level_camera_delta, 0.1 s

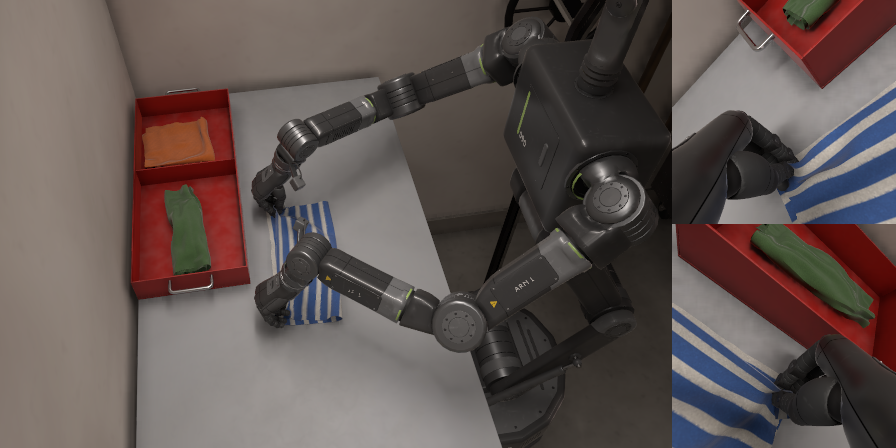R -139 1212 995, 21 98 3, -97 21 -14, 0, tips 16 46 124, 21 56 127, 5 48 126, -13 47 122, -28 49 109. L -111 1211 716, 20 98 1, 98 -20 8, 0, tips 16 -52 122, 24 -56 127, 5 -40 120, -12 -47 121, -28 -49 109. Base. Camera 1234, 0 79 62, 100 0 0

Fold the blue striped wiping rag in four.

R499500500500500502500t505536478i498472487m500488493r500500500l501500500 L499500499500500501500t505468480i495525489m499502499r500500500l500499500 B500500500
